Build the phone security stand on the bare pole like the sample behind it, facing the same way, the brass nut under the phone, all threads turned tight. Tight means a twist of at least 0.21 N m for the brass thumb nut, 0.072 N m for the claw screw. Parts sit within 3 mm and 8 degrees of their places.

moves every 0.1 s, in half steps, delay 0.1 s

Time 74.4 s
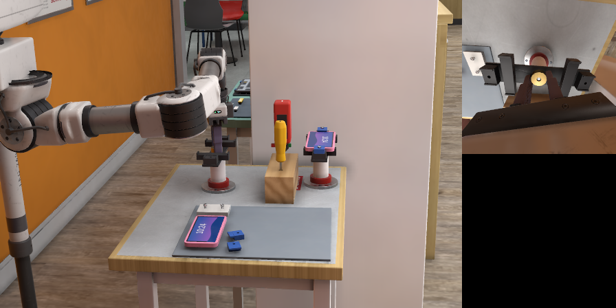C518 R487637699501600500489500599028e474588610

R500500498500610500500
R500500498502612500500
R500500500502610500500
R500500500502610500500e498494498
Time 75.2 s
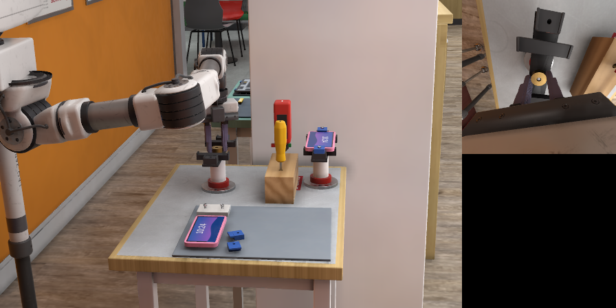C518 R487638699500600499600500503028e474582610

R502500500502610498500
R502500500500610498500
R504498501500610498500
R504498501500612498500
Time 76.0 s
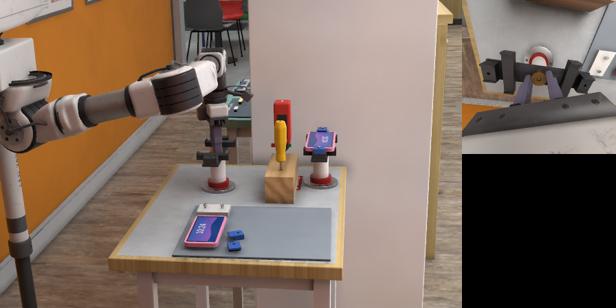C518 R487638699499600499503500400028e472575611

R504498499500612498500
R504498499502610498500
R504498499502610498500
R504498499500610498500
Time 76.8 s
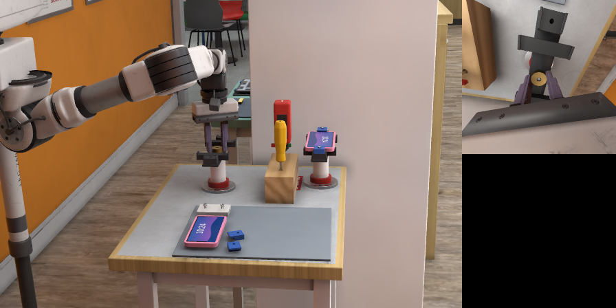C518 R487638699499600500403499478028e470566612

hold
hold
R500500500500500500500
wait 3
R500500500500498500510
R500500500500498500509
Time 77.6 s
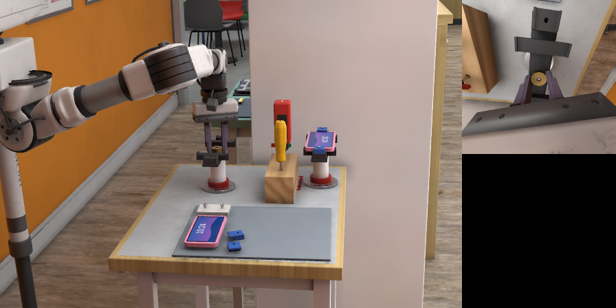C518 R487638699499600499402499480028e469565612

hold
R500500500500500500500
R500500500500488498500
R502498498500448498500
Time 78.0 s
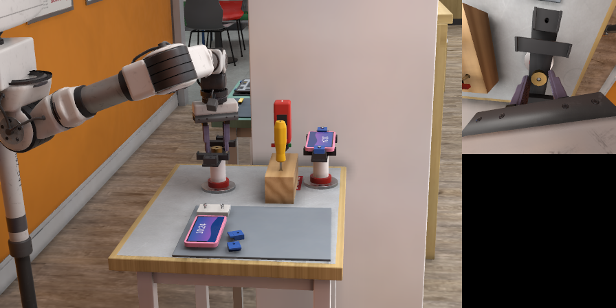C518 R487638699500600500403500477037e469565612

R502498498500410500500
R502500498498392500500
R500502500498390500500
R500500500498390500500
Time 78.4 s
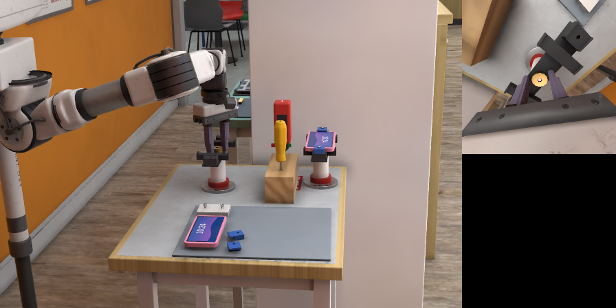C518 R488638699500600500440500420037e471570611

R500500500498390500500
R500500500498390500500
R498500500498390502500
R500500500498390502500e507528497
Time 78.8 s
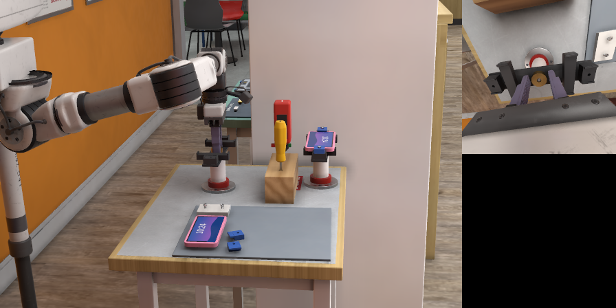C518 R487638699500600499514499401037e472574611

R500500500500390500500
R500502500500388500500
R500500500500388500500
R500500500498390500500
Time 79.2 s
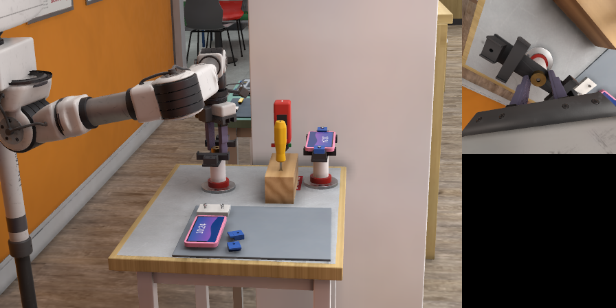C518 R488638699500600500580500440037e473579610

R500500500498390500500
R500502500498390500500
R500500500500390502500
R498500500498390502500
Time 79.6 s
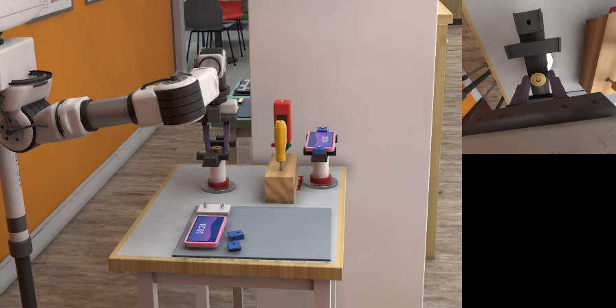C518 R488638699500600500599500514037e474582610

R500500500498390500500
R500500500500390500500
R500500500500390500500e502520498
R500500500498390500500
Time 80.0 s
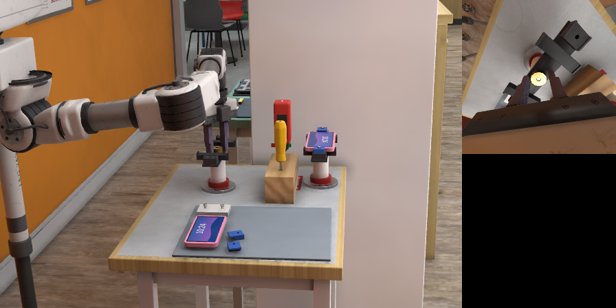C518 R487638699500600500560500580037e474586610

R500500500498388500500
R500500500498388502500
R500500498498402502500
R500500500500442500500
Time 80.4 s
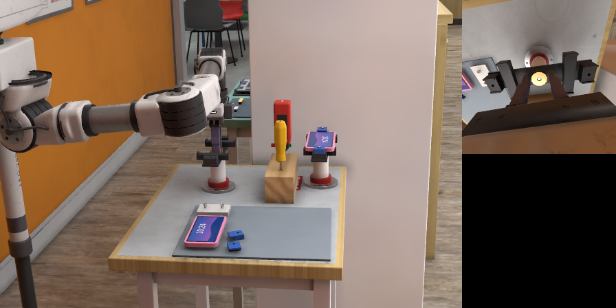C518 R487637699500600499489501599037e474588611

hold
R500500500500498500500
R500500500500500500482
hold
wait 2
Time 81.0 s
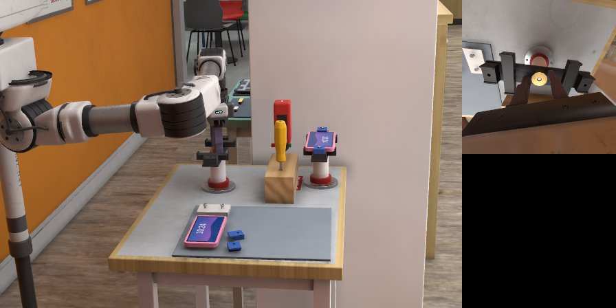C518 R487637699500600500480500598037e474588610

hold
hold
R500500498498514500500
R500500498500552500500
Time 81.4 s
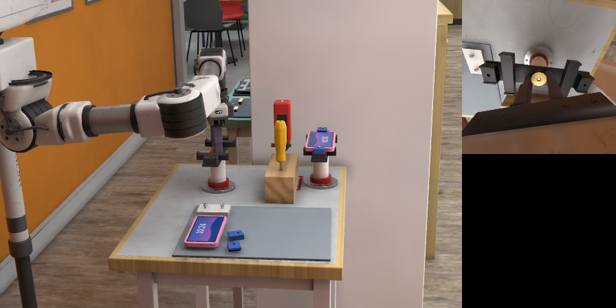C518 R487637699500600500480500598028e474588611

R500500498500590500500
R500500498500608500500e500494502
R500500498500610500500
R500500500502610500500
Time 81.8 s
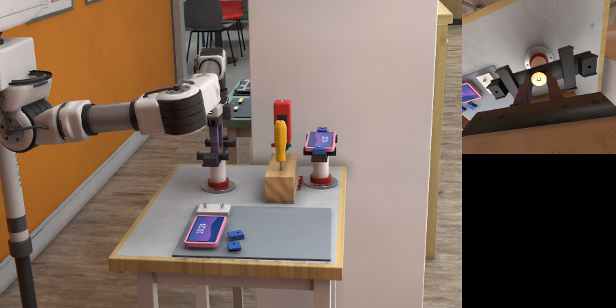C518 R487638699500600499541500591028e474586611

R500500500502610498500
R502500500502612498500
R502500500502612498500
R502500500502610498500
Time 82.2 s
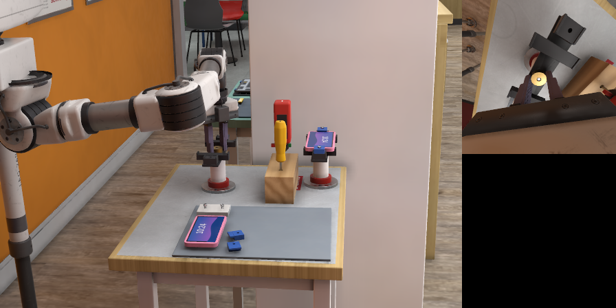C518 R487638699500600499593500536028e474583611

R502500500502610498500
R502500500502610498500
R502500500500610498500e498488500
R502500500500610498500
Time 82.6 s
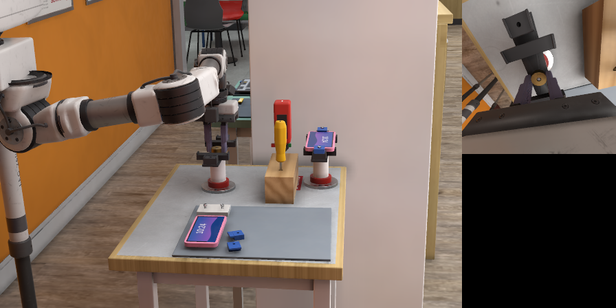C518 R487638699500600500591500460028e473580610

R502500500500612498500
R504500501500612498500
R504500501500610498500
R504500501500610498500
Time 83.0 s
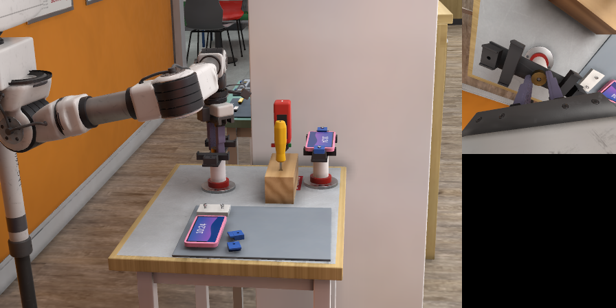C518 R487638699499600499545500411028e473577610

R504500499501610496500
R504500499501610496500
R504500499500604498500
R504500499500586498500e496486501
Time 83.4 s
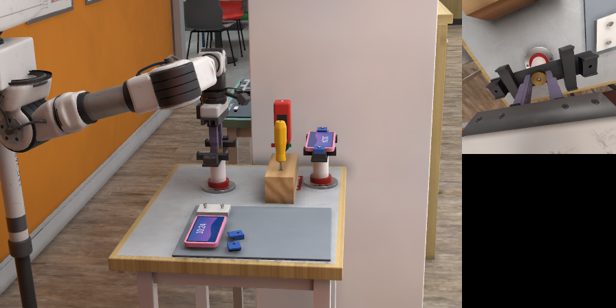C518 R487638699500600499460499408028e471571611

R504500499500568498500
R504500499500558498500
R504500499500550498500
R502500500502532498500
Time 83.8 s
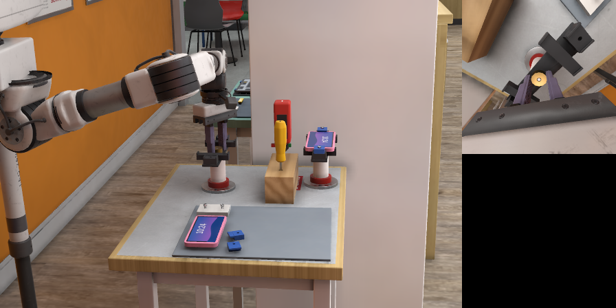C518 R487638699500600499423499437029e471569611

hold
hold
R502500502500500500511
hold
hold
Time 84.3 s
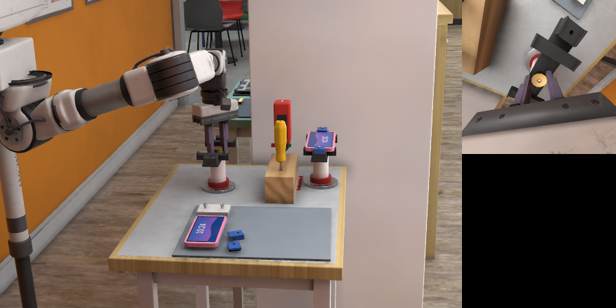C518 R487638699500600500417500444029e470569611

hold
R500498502500500500540
R498480500500500500540
R498456498500500500529
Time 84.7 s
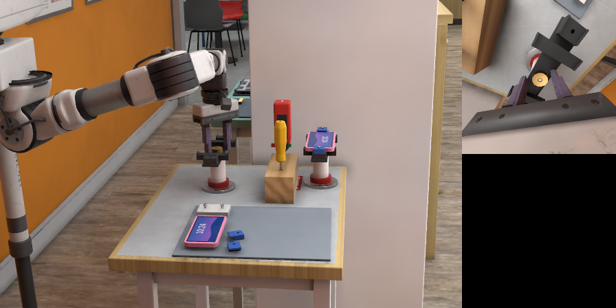C518 R488638699500600500417500444054e470569611

R498444469500504500500e486482470
R494444431500512500500e480502430
R494468392500520500500e469512397
R494498372500528500500e453510384
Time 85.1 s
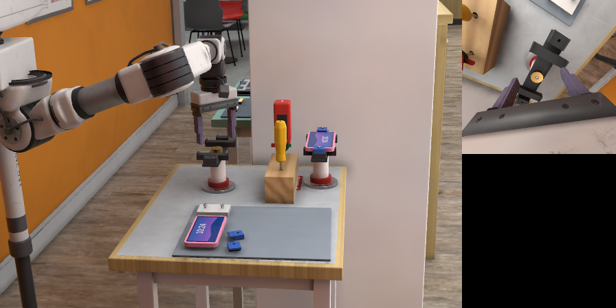C518 R487627690501600500414500449083e466567599

R494524366500532500500
R494534366500534502500
R494538366500534502500
R494540366500536502500
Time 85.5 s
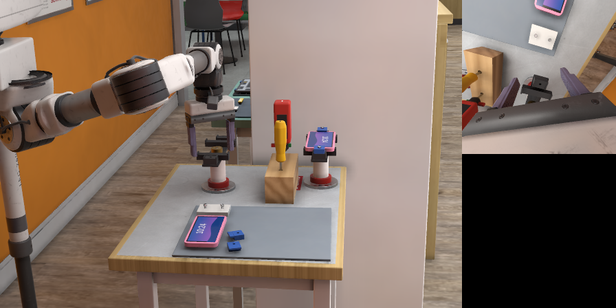C518 R485630666501600500406501467083e456568581

R493542368498536500500e415522408
R493544368498534500500
R493550378498532500500
R494554394500532500500
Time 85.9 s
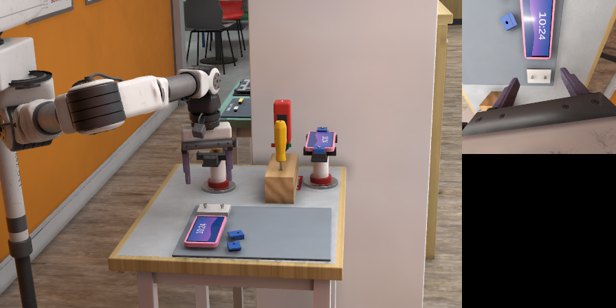C518 R483640636501600500400501494083e433574558

R496554430500526500500
R499548465500518502500
R500532490498510500500
R500514498
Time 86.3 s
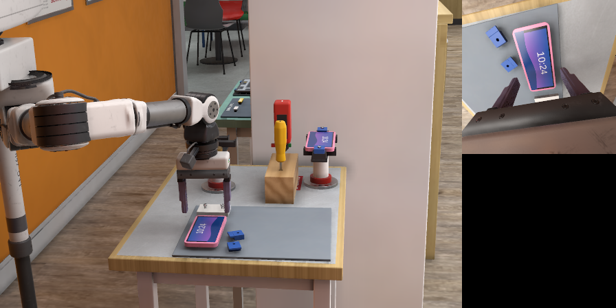C518 R482650623500600500401500511083e427577554

hold
hold
hold
hold
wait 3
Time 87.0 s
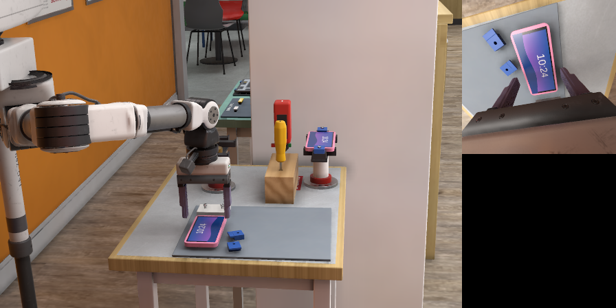C518 R482651623501600499401501512083e427577554

R500520498502502502500
R499540496
R498544498
R498532500
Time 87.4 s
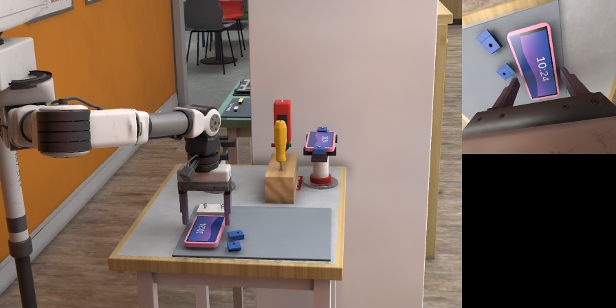C518 R482657623500600500401500513083e427580554

R498518500
hold
hold
hold
R500500500500500500460
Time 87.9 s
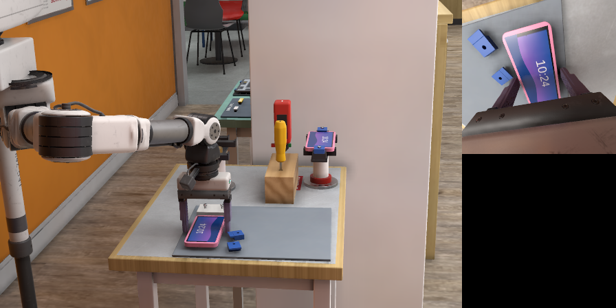C518 R482659623500600500401500513083e428581553

R500500500500500500460
R500500500500500500460
hold
R500500500500500500460
R500500500500500500490
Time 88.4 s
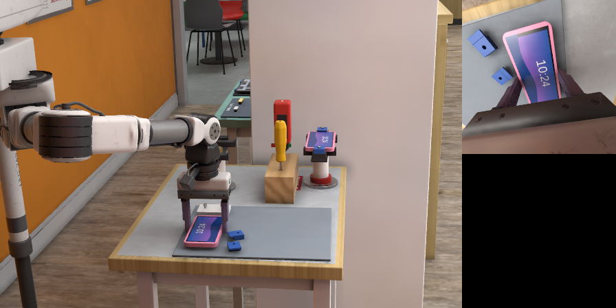C518 R482659623500600500401500513071e428581553

R502486500500500500490
R502462502500498500490
R500436508500492500500
R498422518500478500500e501474506
R498420530500460500500e512478513
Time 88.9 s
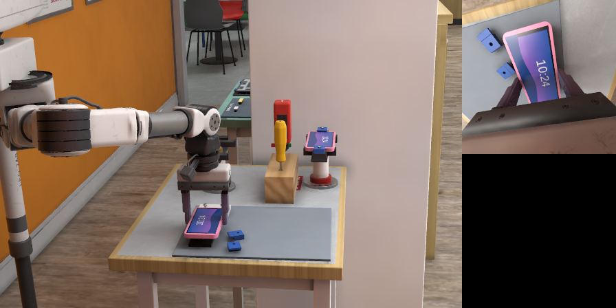C518 R482651624500600500400500509071e427577554

R499428545500440502500
R498436557500424502500
R496446569500412500500
R494454574500406500500
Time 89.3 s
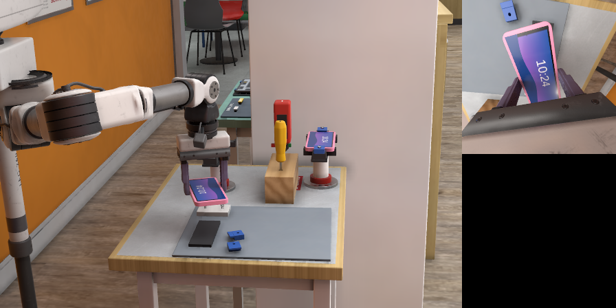C518 R482636633499600500407499464071e434573559

R496462579500404500500
R497468581500404500500
R497472583500404500500e563512550
R497476583500404500500
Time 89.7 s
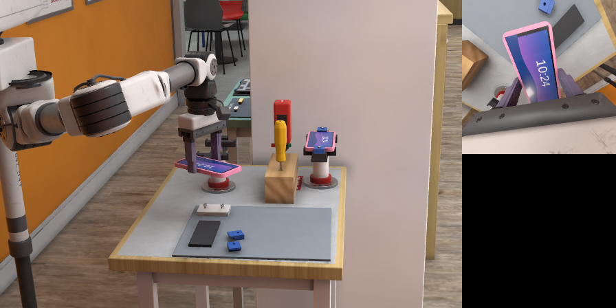C518 R481629649500600500451499413071e447574569

R497480583500404500500
R496484585500404500500
R494484585500404500500
R494486587502404500500
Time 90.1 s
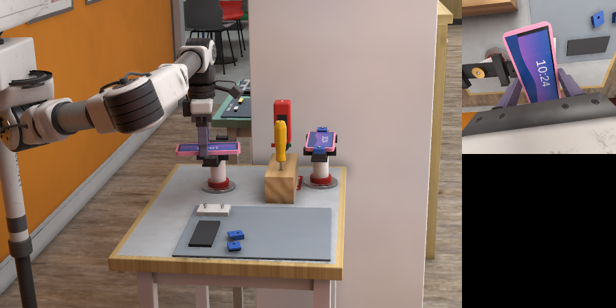C518 R481625664500600499509499400071e456575579

R496486585502404500500
R496492587500404500500e547520579
R496496585500406498500
R495508583500412498500
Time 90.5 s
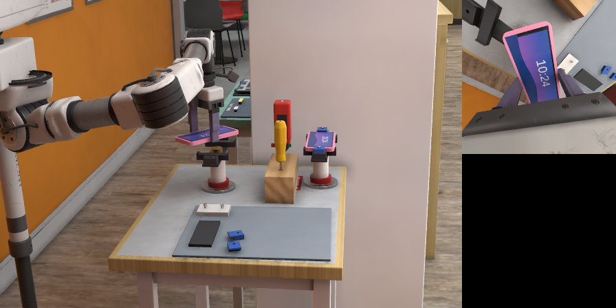C518 R480623684499600499576500435071e469579599

R496524575500424500500
R496536556500442500500
R500542529502462500500
R501532506502480500500
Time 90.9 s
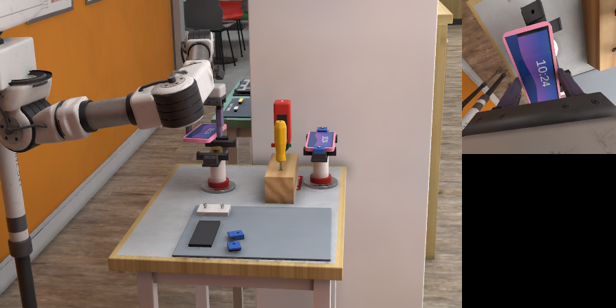C518 R480627697500600499597500476071e473582609

R500516500500492500500
hold
R500498500
hold
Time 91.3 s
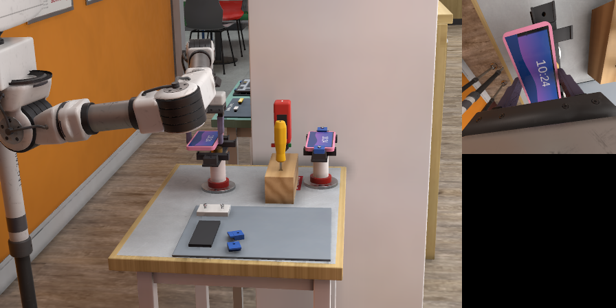C518 R480632698500600499599500485071e474585610

hold
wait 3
R513502497502500500500
R526504493
R535504491
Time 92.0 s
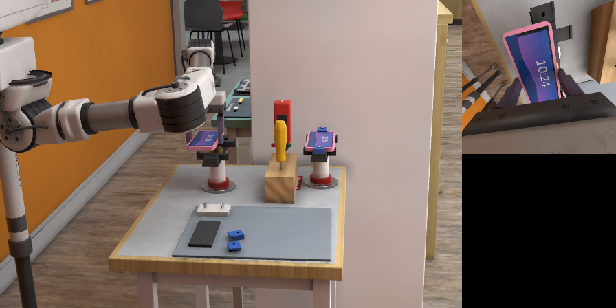C518 R482632698500600500599500485071e474585609

R532504493
R521506496500500498500
R509508498
R502510498
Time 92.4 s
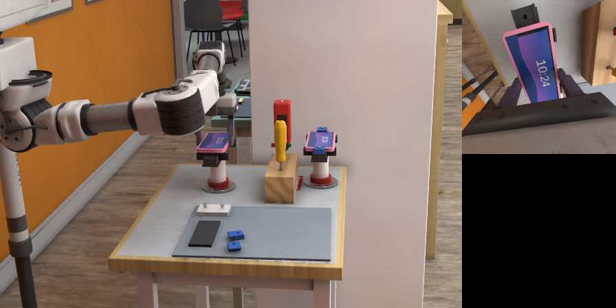C518 R487633697500600500599500485071e474586608

R500510500
R500506500
hold
hold
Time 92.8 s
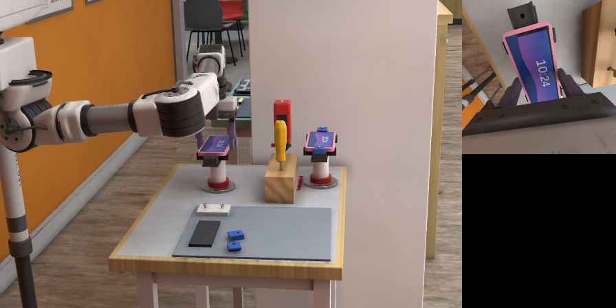C518 R487635697500600500599500485071e474587608

hold
hold
hold
R500500500500500500512
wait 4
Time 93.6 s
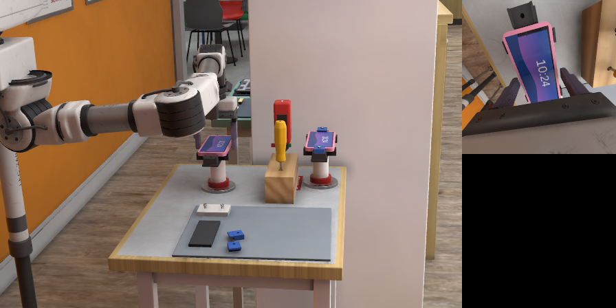C518 R487635697500600500599500485083e474587608

hold
R500486500500498500460
R501460496500496500460
R504446470500486500460
R512454423500468500460e471462433
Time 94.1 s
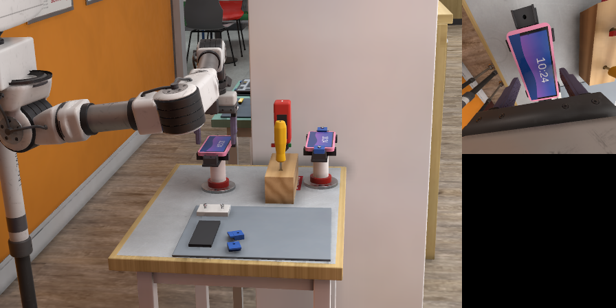C518 R487628694500600500599500489065e473584607

R520482386500444500473e460482401
R524510368500422500500e452516388
R522534366498410502500e444526386
R522546366498406502500e436518395
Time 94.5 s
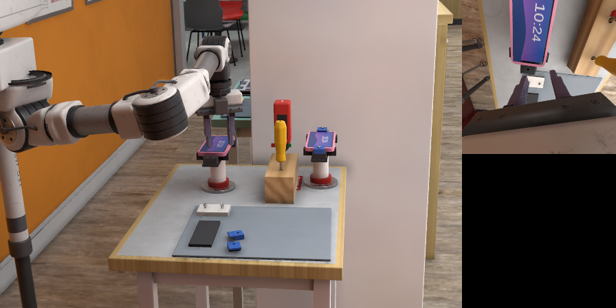C518 R491629669500600501592500538038e463584585

R522550368498404500500
R522550368498404500500
R524550366498404500500
R522550368498404502500
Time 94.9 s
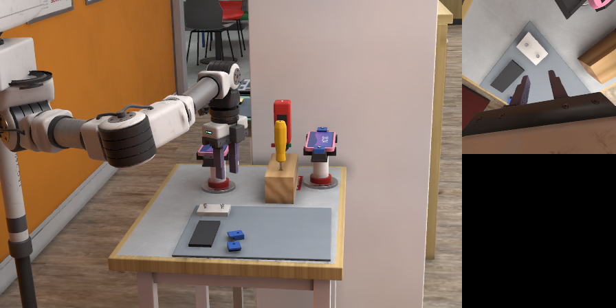C518 R495639642500600501548499588038e448592566

R521548374498404500500
R518548385498406500500
R515546409498422500500
R510542445498444500500
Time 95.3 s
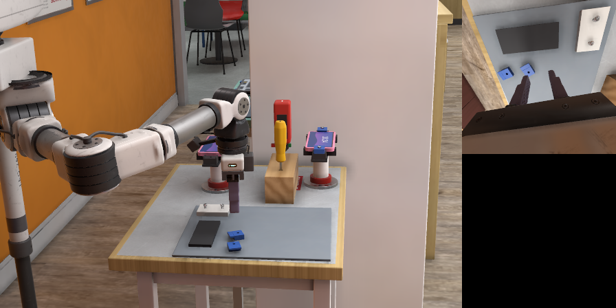C518 R498648621500600500492500600038e437597557

R505528475498466500500
R502514490
hold
hold
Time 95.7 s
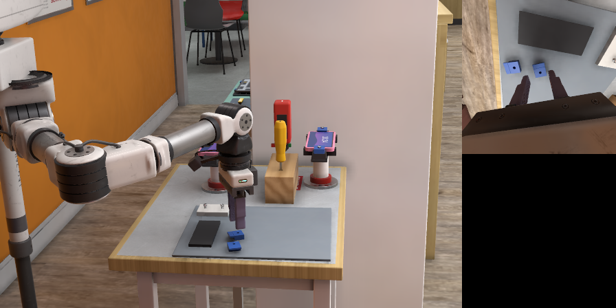C518 R499653615500600500472500596038e433600555

hold
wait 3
R501518504502502500500
R503534507502504500500
R503538507
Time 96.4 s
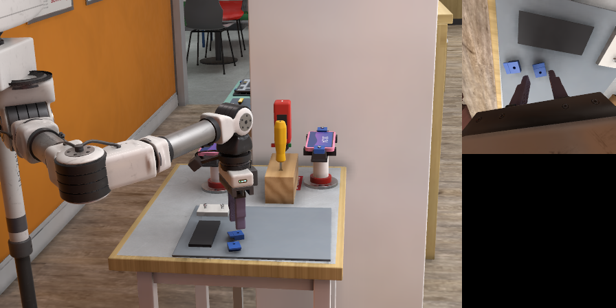C518 R499654616500600500473500596038e433601555

R502530502500502500500
hold
R500506500
hold
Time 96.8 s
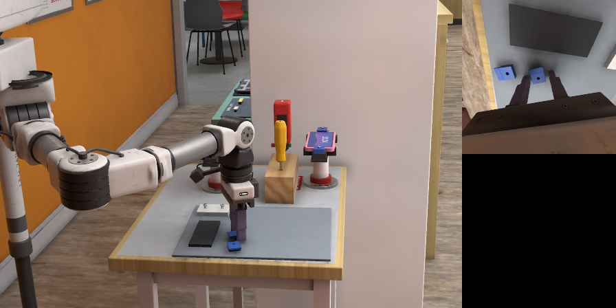C518 R500660617500600501475499597038e434604555

hold
R500500500500500500462
hold
hold
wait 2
